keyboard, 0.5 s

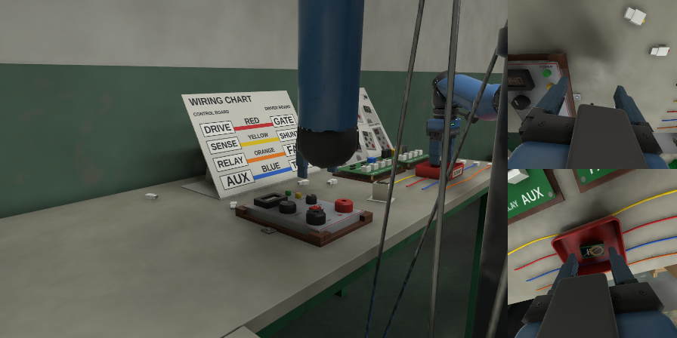R 559 226 1063, 0 100 0, 84 0 55, 58. L 154 205 874, 0 100 0, 86 0 51, 86. Base. Camera 276, -1 22 98, 100 3 0

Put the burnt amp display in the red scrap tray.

R> d8 r44 s28
